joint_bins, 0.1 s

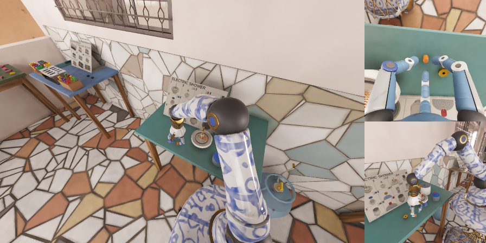R joints -35 37 12 97 -10 47 -3, 409 342 865, -1 0 -100, 58 82 0, 33, tips 0 -25 147, 21 12 147, -21 12 147. Torso joints 506. Base. Camera 14 177 1528, 63 22 -75, 33 -94 0

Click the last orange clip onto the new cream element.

128 129 128 128 128 127 128 60 128 128 128 128 128 128 128 128 128 128 128 128 128
